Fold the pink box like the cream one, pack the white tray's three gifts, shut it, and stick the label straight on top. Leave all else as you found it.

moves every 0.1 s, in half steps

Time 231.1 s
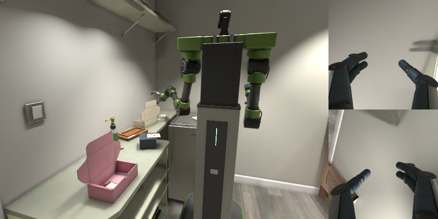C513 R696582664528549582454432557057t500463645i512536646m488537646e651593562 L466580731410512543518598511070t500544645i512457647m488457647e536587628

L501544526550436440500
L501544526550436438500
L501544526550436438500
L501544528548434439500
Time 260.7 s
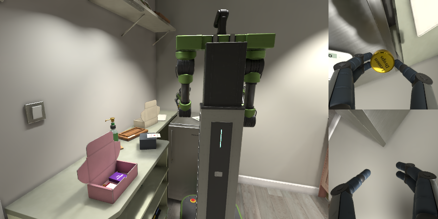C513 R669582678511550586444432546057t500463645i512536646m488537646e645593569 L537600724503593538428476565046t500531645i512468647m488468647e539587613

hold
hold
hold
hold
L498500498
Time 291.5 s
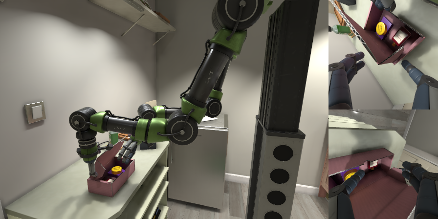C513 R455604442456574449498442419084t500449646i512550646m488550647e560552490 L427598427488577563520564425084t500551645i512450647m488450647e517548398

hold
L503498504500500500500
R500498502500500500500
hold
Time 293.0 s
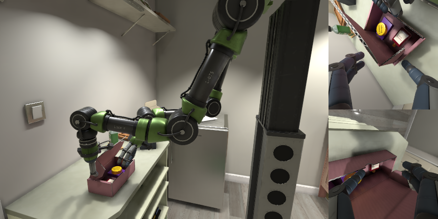C513 R454608442456574449498442418082t500451645i512550646m488550647e558551489 L428598427488577563520564425084t500551645i512450647m488450647e517548398

R502530502
R504528497498498498500t500496500
Rt500493501
Rt500490501
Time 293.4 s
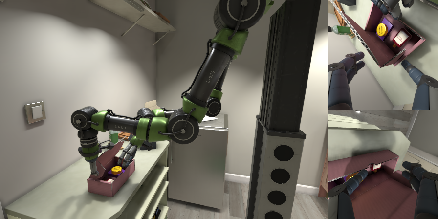C513 R455609443456575450498444417077t500456645i512550646m488550647e558551489 L428598428488577562520563425084t500551645i512450647m488450647e517548398

Rt500488501
Rt500487501
Rt500486501
Rt500485500
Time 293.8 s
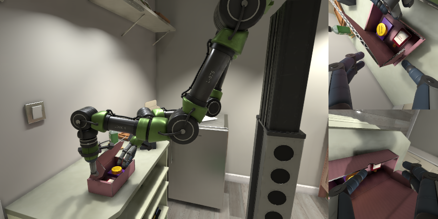C513 R454608442456575451498444417078t500455645i512550646m488550647e557551489 L428598427488577562520564425084t500551645i512450647m488450647e517548398

Rt500484500
Rt500483500 L500500500
Rt500482499 L505502515496504503500
Rt500482499 L511502537489510508500
Rt500482499 L511502553486514511500
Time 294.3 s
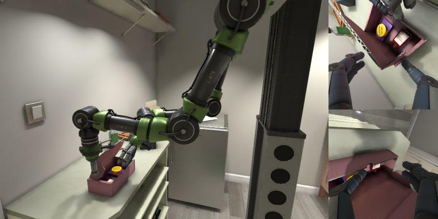C513 R454608442456575451498445417080t500453646i512550646m488550647e557551489 L429598430488578561517562424084t500551645i512450647m488450647e518548399

Rt500481498 L508498559484514511500
Rt500481498 L500492555488510510500
Rt500480498 L488484547494504509500
Rt500480498 L476474535507502507500
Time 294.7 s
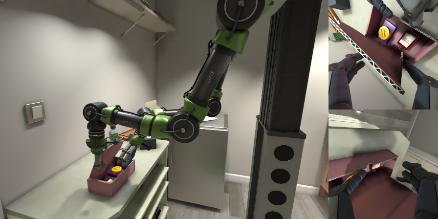C513 R454608442456575451499444417081t500452646i512550646m488550647e557551489 L429597439487582556508557418086t500552645i512450647m488450647e519549403

Rt500479498 L468466524521500504500
Rt500479497 L470472513523500502500
Rt500479497 L481482505t500497500
Rt500479497
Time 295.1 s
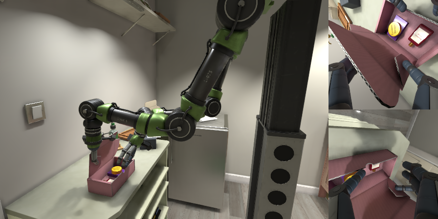C513 R454608441456575451499444417082t500451646i512550646m488550647e557551489 L425592442485576564507565424086t500553645i512450647m488450647e516547402

Rt500478497
Lt500497501
Lt500497501
L492498501504496497500t500496501
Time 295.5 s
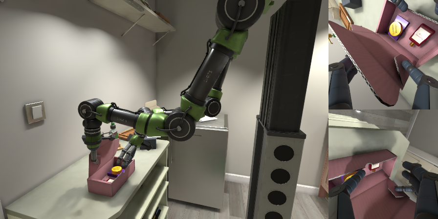C513 R454608441456575451499444417083t500450646i512550646m488550647e557551489 L425592442485575564507565425085t500552646i512450647m488450647e515547402

Rt500478496 L474494501515488493500
L457488499527482489500
Rt500478496 L457486497532486494500t500497500
Rt500478496 L477490494527500505500
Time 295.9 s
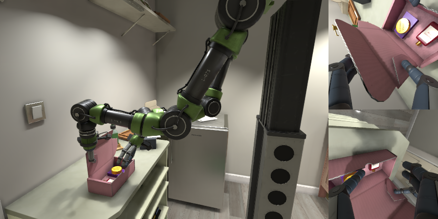C513 R454608441456575450499444417083t500450646i512550646m488550647e557551489 L420590442483568571516573434084t500551646i512450647m488450647e511545401

L510496490523520524500
Rt500477496 L538500487515538540500
L552504487511546551500
L552508487506550556500
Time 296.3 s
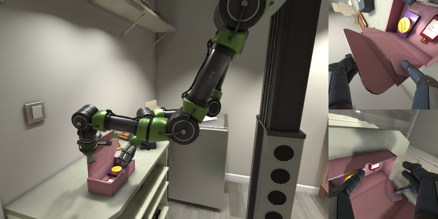C513 R454608441456575450499444417084t500449645i512550646m488550647e557551489 L424590440485557581491581442084t500550646i512450647m488450647e519549398

L541512491494548558500t500499500
L527514493481542556500
L516518497469528554500
L510520500462514549500t500499499
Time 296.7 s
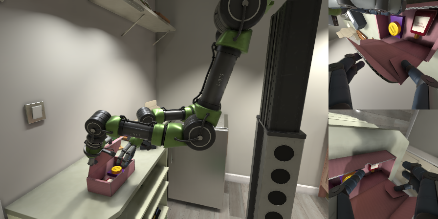C513 R454607441455574450500444417084t500449645i512550646m488550647e557551489 L430592439488558580454568443083t500549646i512448646m488450647e531553397

L509524503459500544500t500501499
L509524505460492536500i500504500
L505520505472492525500t500503500i500505501
Lt500504500i500506501
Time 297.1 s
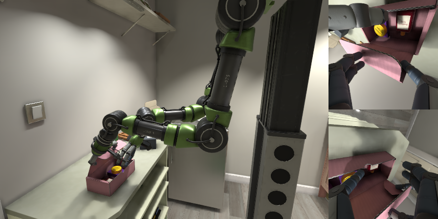C513 R454607441455574450500444417085t500448645i512550646m488550647e557551489 L432596438473570566443544431083t500548645i512447646m488450647e541555397

Rt500479497 Li500506501
Lt500504500i500506501
Lt500504500
Lt500505500i500506501
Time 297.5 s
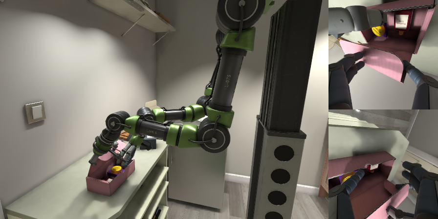C513 R454607441455574450500444417085t500448646i512550646m488550647e557551489 L432596438471570565443542429084t500550645i512448646m488450647e542555397

hold
Li500507501
Rt500480496
Li500507501
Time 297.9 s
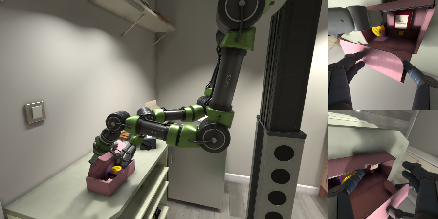C513 R454607441455574450500444417085t500448646i512550646m488550647e557551489 L432596438471570565443541429085t500551645i512449647m488450647e542555397

Lt500503500i500507501
L496506503498500500500
Rt500480497 Li500507501
hold
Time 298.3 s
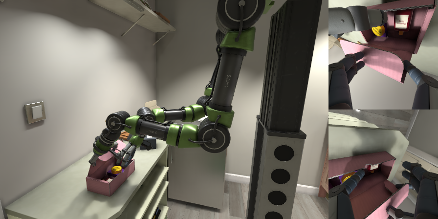C513 R454607441455574450500444417085t500448645i512550646m488550647e557551489 L432596438471570565443541429086t500552646i512449647m488450647e542555397

Li500507500
Lt500499500i500503500m500502500
Lt500494500i500504500m500504500
L496508503495506505500m500504500
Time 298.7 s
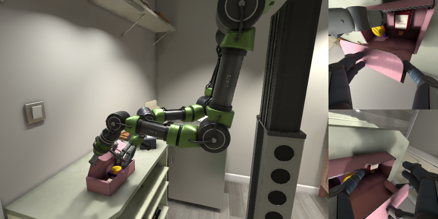C513 R454607441455574450500444417085t500448645i512550646m488550647e557551489 L432596438471571565443541429083t500551645i512448647m488452647e542555397

L499510504490510510500
L501510506486510511500t500497500i500504500m500501500
L499510508484504511500i500505500m500499500
L497510509483494509500t500499500i500504500
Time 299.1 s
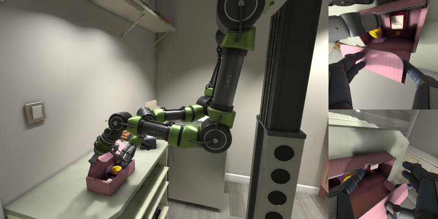C513 R454607441455574450500444417085t500448645i512550646m488550647e557551489 L432597438469573561438533429082t500550645i512449646m488452646e543555397

L495508509485486505500i500503500m500499500
L496502499500488488500i500502500
Rt500481497 L498494486520496466500t500500501i500501500
L497488472540500448500
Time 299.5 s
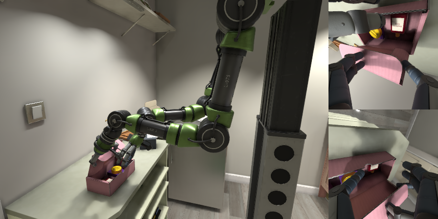C513 R454607441455574450500444417084t500449646i512550646m488550647e557551489 L432597437473574562445541427084t500550646i512448646m488451646e542555397

L496482464551500442500t500499500m500503500
L496480454555492444500
L497482448557484445500
L500482441558476447500t500502500i500501501m500497501
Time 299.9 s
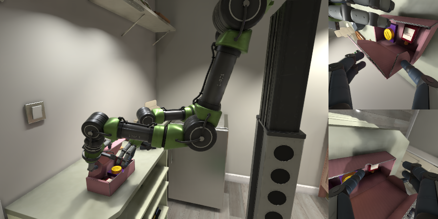C513 R454607441455574450500444417084t500449646i512550646m488550647e557551489 L432593430491556582468577444081t500549646i512450646m488453646e530553395

L500484441556474450500m500497500
L500488455540480462500
L500494476522490478500
L499498494
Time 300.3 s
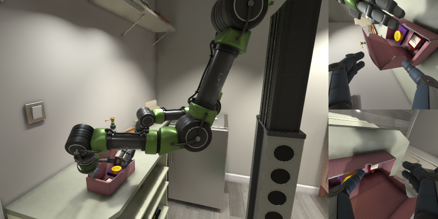C513 R454607441455574450500445417084t500449646i512550646m488550647e557551489 L432591423492538592491592461084t500551646i512450647m488450646e524551391

hold
hold
hold
R500500502500500500500
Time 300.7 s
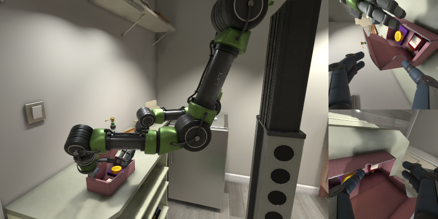C513 R454607441455574450500444417084t500449646i512550646m488550647e557551489 L432591423492538592491592462084t500551646i512450647m488450646e523551390

hold
hold
Rt500496499 L502498502
Rt500504500
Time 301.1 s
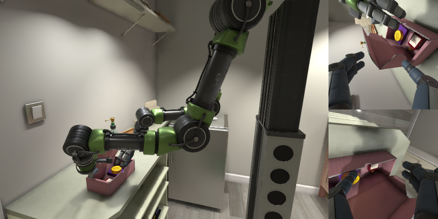C513 R453608441455575451500445416099t500434644i512550647m488550647e557551488 L431591423492538592492592461084t500551646i512450647m488450646e523551390

Rt500508501
Rt500509501 L506498501
Rt500510501 L506500499502498500500
Rt500508501 L504500499
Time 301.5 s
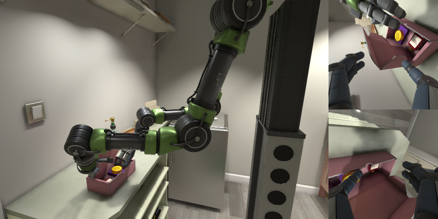C513 R453608441455575451500445417088t500445645i512550647m488550647e558551489 L432591423492538592492592462084t500551646i512450647m488450646e524551390

hold
hold
hold
R508482525490508488500t500501500 L527490491
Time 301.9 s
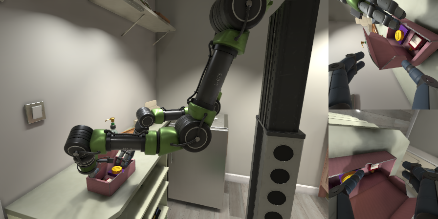C513 R453608441456575450499444417085t500448645i512550647m488550647e558551489 L432591423491537592492592462084t500551646i512450647m488450646e524551390

R513466551482514477500 L548484483498502502500
R526464589479512473500 L562486485492512510500
R537476617482504479500 L564496497483524519500
R542484637483500483500 L561510510475536531500
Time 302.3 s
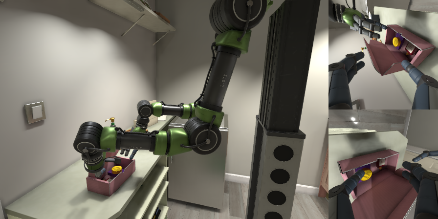C513 R458603456463574444486436424085t500448645i512550646m488550647e559552494 L442589421496542591483589458084t500551646i512450647m488450646e532553391

R535484642485498486500 L557518523470542538500
R512474640491498495500 L553526535468538540500
R485466635497500505500 L549534548468528540500
R456458617496504511500 L542542568472512537500
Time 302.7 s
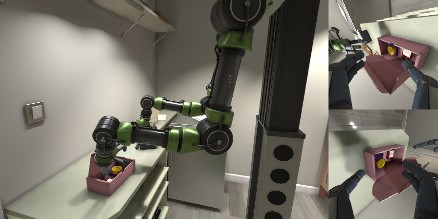C513 R459598480465572440485432428085t500448645i512550647m488550647e563553500 L451595427502558581454573449084t500551646i512450647m488450646e542555394

R430458600488510514500 L539546584476498537500
R401458572477518518500 L537548595480488536500
R389464548467524520500 L535546593484486535500
R415474525474520515500 L524532567490490526500
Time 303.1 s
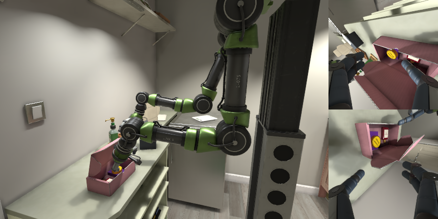C513 R442591492452559435486422439085t500448645i512550647m488550647e554550505 L456603442485567573444555438084t500551646i512450647m488450646e557556394

R455486512485512509500 L512516536
L504504510499498506500
R498498498
hold
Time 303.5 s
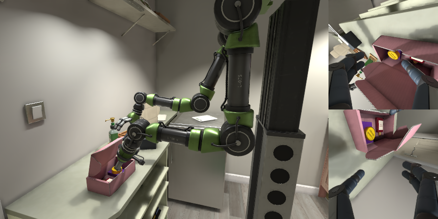C513 R439590493448555434486419443085t500448645i512550647m488550647e550549506 L457605444481567572442552437084t500551646i512450647m488450646e561555393

R502500498500500500500
hold
L502500502
R502498498 L502502502
R493500483 L504514501
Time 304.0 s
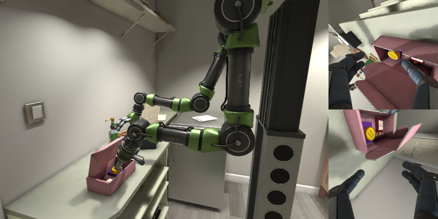C513 R438590492448555434486419443085t500448645i512550647m488550647e550549506 L457605445481567572442552437084t500551646i512450647m488450646e561555392

R484500464498502498500 L504526499
R475502452 L504536499
R475502450497504496500 L504538499
R482500465 L504528501
